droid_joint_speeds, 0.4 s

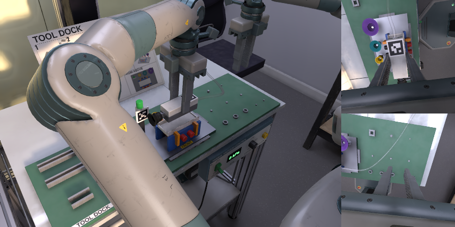R joints 139 42 -115 95 -55 97 47, 554 -276 1023, 0 1 -100, 1 -100 -1, 33. L joints 136 16 -107 94 -47 87 -20, 515 19 1016, 1 1 -100, -100 -2 -1, 39. Torso joints 462. Base. Camera 60 400 1485, 60 -46 -65, -60 -80 2

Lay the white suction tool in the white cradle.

[0.00, 0.00, 0.00, 0.00, 0.00, 0.00, 0.00, 0.75, -0.01, 0.01, -0.02, 0.04, -0.02, -0.04, 0.02, 0.77, -0.001, 0.000, 0.000, 0.000]
